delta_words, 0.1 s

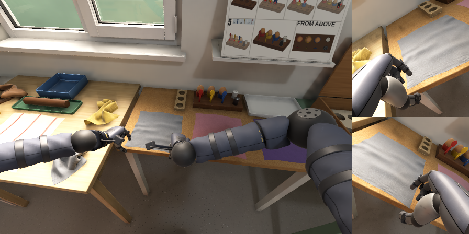R -17 578 361, -20 98 10, 12 -8 99, 36, tips 15 16 125, 15 89 126, 6 43 75, -10 40 66, -22 39 59. L -218 579 391, 22 97 5, -12 7 -99, 27, tips 15 -19 124, 15 -77 125, 6 -44 74, -10 -40 66, -21 -39 60. Base. Head 6 46. Camera 618, 0 72 70, 100 0 0

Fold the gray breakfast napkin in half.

R right 5 up 2 away 28 tipnear 1 cw 1 close 6t500502500i500489500m500500500r500500500l501500500 L right 6 up 2 away 30 tipnear 1 cw 1 tipleft 1 open 1t500501500i500500500m499500500r500500499l500500499
